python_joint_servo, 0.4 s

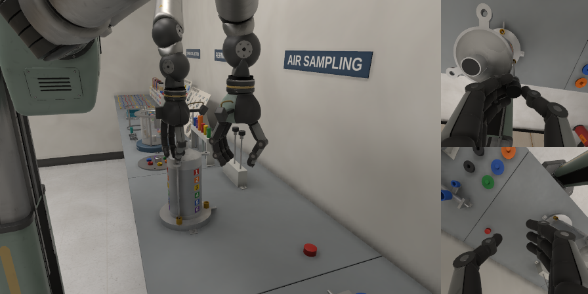R joints 120 55 -120 131 -76 10 28, 411 -262 296, 1 0 -100, -70 71 -1, 42, tips 0 -31 145, 23 29 147, 0 29 147, -23 28 146. L joints 126 -10 -119 122 -42 14 -47, 309 -65 252, -2 -1 -100, 8 -100 0, 22, tips 0 19 145, 23 -12 145, 0 -20 147, -23 -12 145. Torso joints 855. Base. Camera 152 -817 527, 34 88 -32, 93 -36 2
right.servo_j([2.100, 0.952, -2.087, 2.282, -1.321, 0.166, 0.494])
right.gripper.move(0.042)
right.move_thumb(0.000, -0.031, 0.145)
right.move_index(0.023, 0.029, 0.147)
right.move_middle(0.000, 0.029, 0.147)
right.move_ring(-0.023, 0.028, 0.146)
left.servo_j([2.198, -0.177, -2.080, 2.127, -0.725, 0.247, -0.822])
left.gripper.move(0.022)
left.move_thumb(0.000, 0.019, 0.145)
left.move_index(0.023, -0.012, 0.145)
left.move_middle(0.000, -0.020, 0.147)
left.move_ring(-0.023, -0.012, 0.145)
torso.move(0.855)
base.move(0.000, 0.000, 0.000)

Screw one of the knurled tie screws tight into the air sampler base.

right.servo_j([2.098, 0.953, -2.089, 2.279, -1.320, 0.164, 0.491])
right.move_ring(-0.023, 0.029, 0.146)
left.servo_j([2.256, -0.223, -2.123, 2.114, -0.642, 0.285, -1.751])
left.gripper.move(0.007)
left.move_thumb(0.000, 0.013, 0.143)
left.move_index(0.023, -0.011, 0.145)
left.move_middle(0.000, -0.009, 0.143)
